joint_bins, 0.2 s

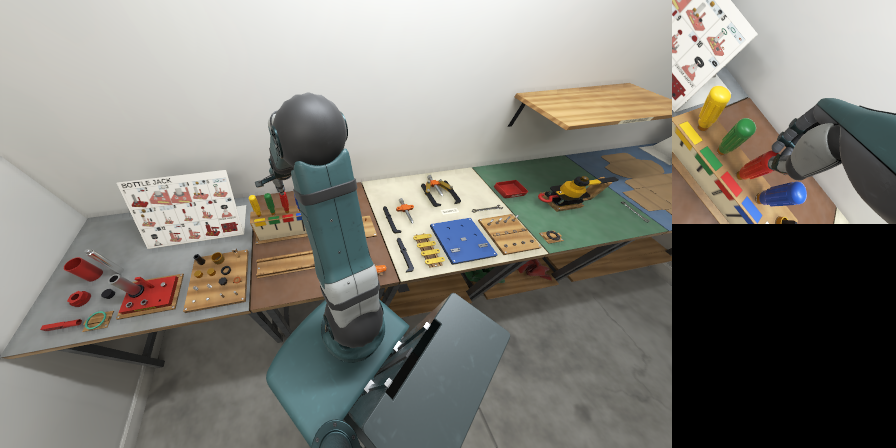R joints 21 23 112 7 0, 585 -187 269, 1 0 -100, 93 -36 1, 3, tips 15 37 125, 21 57 125, 5 53 123. Torso joints 722. Base. Head -46 52. Camera -8 119 867, 43 -44 -79, -72 -70 0

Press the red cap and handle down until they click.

128 133 127 124 128 19 128 128 128 128 128 128 127 129 128 128 128 128 128 128 128
